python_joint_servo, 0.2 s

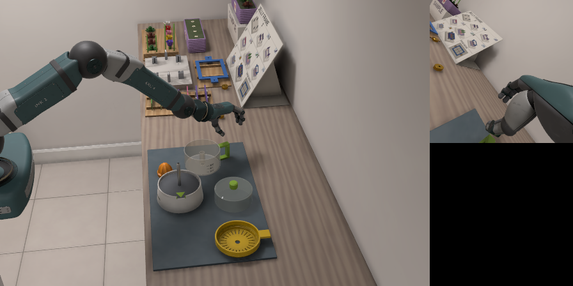R joints -20 59 78 -16 0, 773 280 109, 36 13 -92, 87 32 38, 54, tips 15 12 124, 21 82 125, 4 82 125. Torso joints 722. Base. Camera 425 -1232 1126, 16 80 -57, 98 -20 -1
arm.servo_j([-0.354, 1.024, 1.355, -0.274, -0.003])
arm.gripper.move(0.054)
arm.move_thumb(0.015, 0.012, 0.124)
arm.move_index(0.021, 0.082, 0.125)
arm.move_middle(0.004, 0.082, 0.125)
torso.move(0.722)
base.move(0.000, 0.000, 0.000)

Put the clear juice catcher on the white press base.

arm.servo_j([-0.356, 1.037, 1.344, -0.286, -0.003])
arm.move_index(0.021, 0.081, 0.125)
